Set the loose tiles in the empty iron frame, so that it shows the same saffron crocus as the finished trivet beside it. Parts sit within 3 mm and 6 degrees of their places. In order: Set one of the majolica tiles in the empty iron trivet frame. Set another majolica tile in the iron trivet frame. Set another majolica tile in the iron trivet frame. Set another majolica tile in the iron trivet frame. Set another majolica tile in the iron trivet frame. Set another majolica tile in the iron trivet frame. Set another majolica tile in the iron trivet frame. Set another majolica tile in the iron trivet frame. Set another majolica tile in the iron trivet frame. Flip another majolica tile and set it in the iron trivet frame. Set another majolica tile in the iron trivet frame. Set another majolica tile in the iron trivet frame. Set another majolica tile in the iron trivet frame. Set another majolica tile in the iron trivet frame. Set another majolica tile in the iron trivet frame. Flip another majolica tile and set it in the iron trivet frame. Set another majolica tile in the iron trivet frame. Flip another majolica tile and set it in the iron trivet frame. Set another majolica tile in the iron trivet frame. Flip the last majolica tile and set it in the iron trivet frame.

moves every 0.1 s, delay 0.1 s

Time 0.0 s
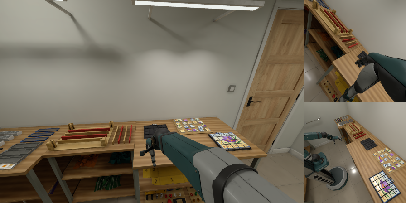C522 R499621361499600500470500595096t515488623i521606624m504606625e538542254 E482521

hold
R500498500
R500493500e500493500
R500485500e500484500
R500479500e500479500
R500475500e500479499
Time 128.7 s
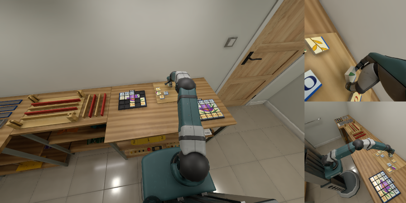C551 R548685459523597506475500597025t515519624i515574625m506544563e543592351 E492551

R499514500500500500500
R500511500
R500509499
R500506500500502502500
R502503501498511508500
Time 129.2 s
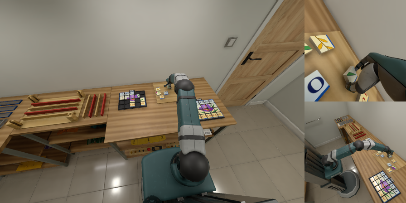C551 R547691459522597506475500597025t515519624i515573625m506545563e543595352 E492551

R503500501497521516500
R504500501499526520500
R504500500501528520500
R504501499502528520500
R503499498504525519500
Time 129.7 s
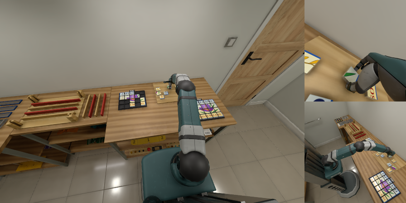C551 R548691459493600502517500599025t515519624i515573625m506545563e545597352 E492551

R502493499503516511500
R498487499501505504500
R482487493499496499500
R464490485498490497500
R448492479497486495500
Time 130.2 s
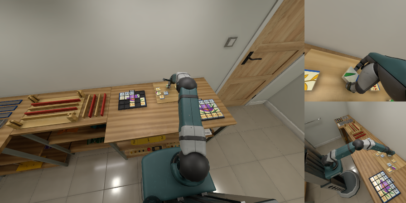C551 R543687457481598506531501595025t515519624i515573625m506545563e544591351 E492551

R439493475496483494500
R434495474496481494500
R432497473496481494500
R432499473496480494500
R432500473496480494500t502510499
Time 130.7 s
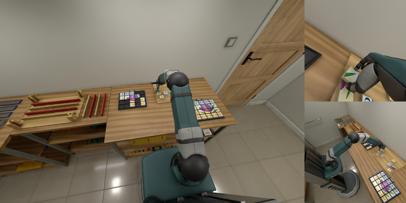C551 R511685443491599495499505600025t515519624i515573625m506545563e530580347 E492551

R432501473497480494500
R434502473497481495500
R445503477498484496500
R460504483499488497500
R478503491499493498500
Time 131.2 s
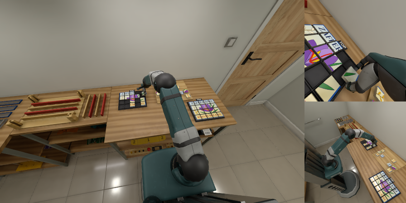C551 R482685431503599490469511594025t516519624i515573625m506545563e515578342 E492551

hold
R498500499
hold
R499500500500502501500
R501503501499506503500
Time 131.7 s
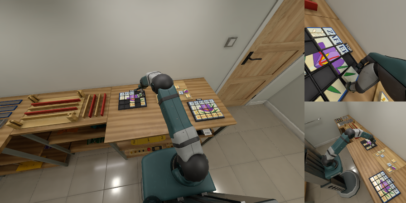C551 R476686429506599489464512592025t516519624i515573625m506545563e512579342 E492551

R504507502498510505500
R503508502499508504500
R501506501t500508499i500492499
R501503500t500503500i500497500
R501501500t500499500i500501500
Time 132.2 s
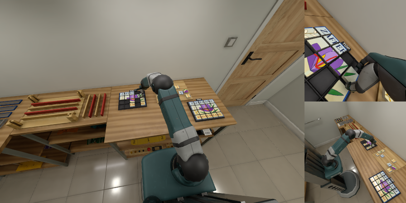C551 R477689429499599487473512596026t516519624i515574625m506545563e513581343 E492551

Rt500497500i500503500
Rt500496500i500503500
hold
Rm500499503
Ri500501500m500499507
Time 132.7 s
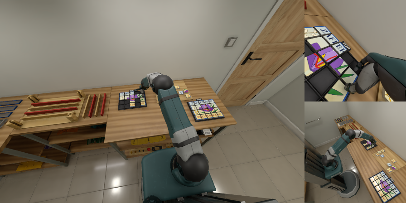C551 R477690429499599487473512596031t516515625i515577625m506545563e513581343 E492551

Rt499498500i500503500m500498507
R500497500i500503500m500500506
R503493500500501500500t499499500m500500505
R518492502501502500500
R536494504502504499500
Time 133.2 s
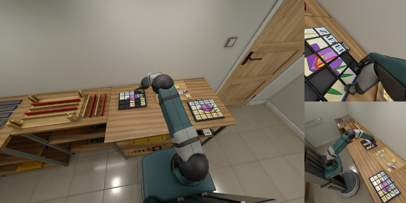C551 R478688429499599487474512596034t515513625i515580625m506543573e513580343 E492551

R553496506503505499500
R563497507504506498500
R568499507505507498500
R569500508505507498500
R568501508504507497500
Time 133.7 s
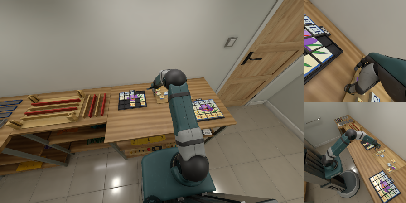C551 R508686433500600495485505599034t515513625i515580625m506543574e525574343 E492551

R566502508504506497500
R555503506503505497500
R540504504502504498500
R522502502
R509501501
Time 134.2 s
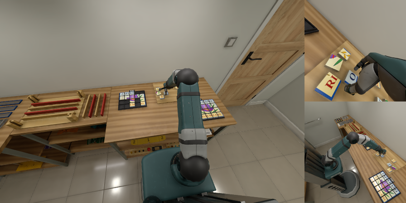C551 R535688436504600500494500600034t515513625i515580625m506543574e538574344 E492551

hold
hold
hold
hold
R500505499
R500510499t500502500i500499500
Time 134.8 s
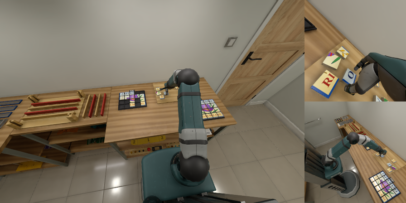C551 R537688436505600500494500600034t515513625i515580625m506543574e539574344 E492551

R500510500t501506500i501495500m500500499
R500505501t500505500i500495500m500500501
R500502500t500512500i500488500
Rt500511500i500488500m500500501
Rt500500499i500499500
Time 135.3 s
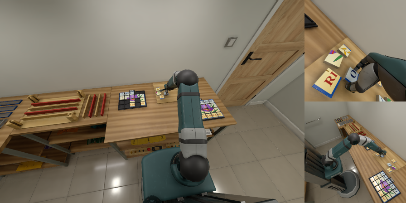C551 R537691436505600500494500600025t515519625i515574626m506543575e539576345 E492551

R500501500500500500500t500504499i501495499m500500498
Rt501508498i502491498m500500497
R500500500500498499500t501510498i502490498m500500497
R498500503502487491500t501512498i501488498m500500497
R495501506504476483500m500500497
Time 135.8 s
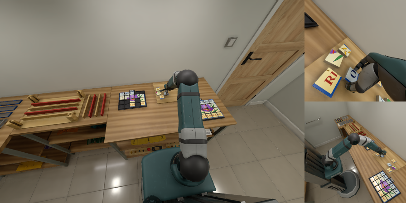C551 R537691436507600501491500600024t515519624i516573626m506543572e539576345 E492551

R494501506506470478500m500500497
R494501503509470476500m500500497
R496502500513472476500
R497502498514476478500t500509499i501492499m500500498
R498502499509485486500t500503500i500497500m500500501
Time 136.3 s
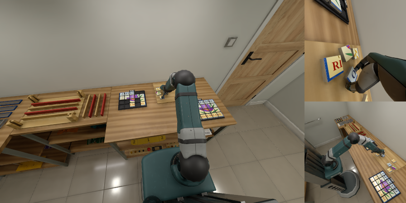C551 R535692439540587529442499582024t515519624i515573626m507543567e536577345 E492551

R499501500t500499500i500501500
R500500500501499499500t500497500i500503500
Rt500495500i500505500
R500500500t500495500i500505500m500500503
Rt500498500i500503500m500500504
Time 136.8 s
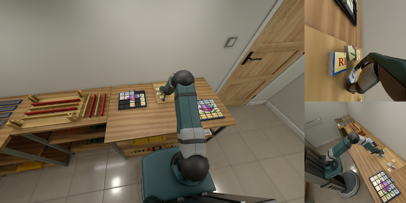C551 R535692439544581538435500576030t515515625i515578626m507543569e535577345 E492551

Rm500500504
R500499500t500499500i501501500m500500503
R500493500
R500486500500502502500
R501486500499508509500
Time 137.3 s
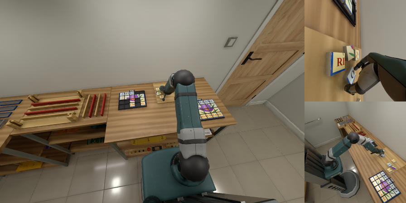C551 R535690439544582537436500576034t515513625i515580626m506543574e535576345 E492551

R502489501498516517500
R503492502498523525500
R504493502498528530500
R505494502498531532500
R505497502498531532500
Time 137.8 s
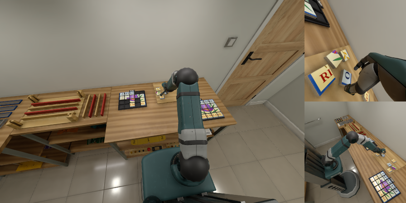C551 R535685439519596522473483595034t515513625i516581626m506543574e537573343 E492551

R505500501499531532500
R505502499499531532500
R505504499499532532500
R505506499499530531500
R504508499500524525500
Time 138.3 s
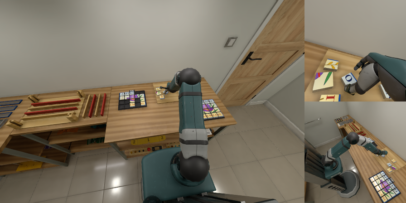C551 R536686440473594523539489592034t515513625i516581626m506543574e541573343 E492551

R503507499500517518500
R502505499500510510500
hold
hold
R500499500
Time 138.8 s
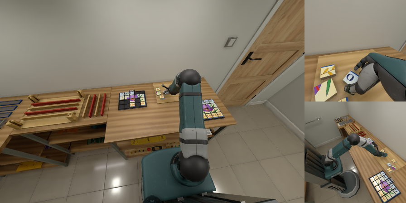C551 R536688439459586530559500581034t515513625i516581626m506543574e542575344 E492551

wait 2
R500505499501502502500
R501510498503503503500t500501500
R501510499502502502500t500505499i500496499
R501507500501501501500t500505500
Rt500512500i500488500
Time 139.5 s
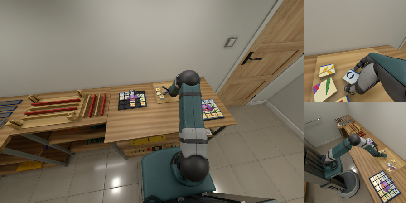C551 R536690439457584533561500579034t515513625i516580626m506543574e542577345 E492551

Rt500511500i500489500
Rt500501500i499500500
Rt500503499i500497499
Rt501507498i501493498m500500497
R500500500499498498500t501510498i502490498
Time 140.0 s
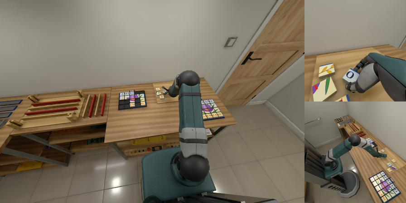C551 R537692439457584534562500579026t515519625i515575625m507543574e542578346 E492551

R498499502493490490500m500500497
R497497504488479481500t501511498i501489498m500500497
R496497504488472476500m500500497
R496498503490469475500m500500497
R496499501493467475500m500500497
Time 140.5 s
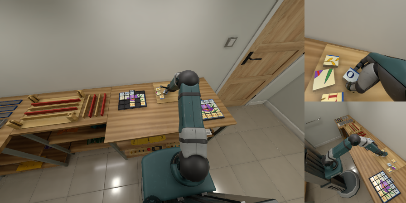C551 R536691440477597509534499594024t516520624i515574625m507543568e541577346 E492551

R496500501496467475500
R496500500500467476500t500510499m500500497
R496499499502470478500
R497493499502481487500
R496487500i501490499m500501498
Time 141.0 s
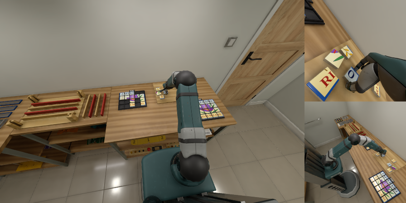C551 R536691439517599504477500597024t516520624i515574625m507543564e538578346 E492551

R482484501499499501500
R464485501497499504500
R447487502496499506500
R436490502495500507500
R431494502494500507500
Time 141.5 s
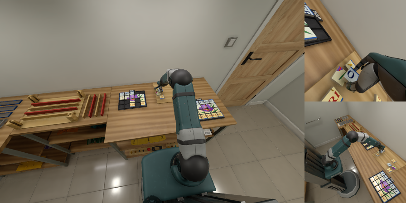C551 R518684440512599501473503596025t515520625i515574625m507544563e532575344 E492551

R430498502494500506500
R430502502494500506500
R432505502494500505500
R444508501495500504500
R459509501497501503500
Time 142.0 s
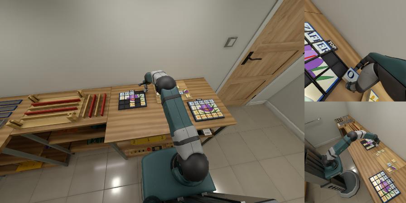C551 R482684441502599489473511596025t515520625i515574625m507544563e517585346 E492551

R478506500
R492502499500500501500
hold
hold
R500504501500501501500
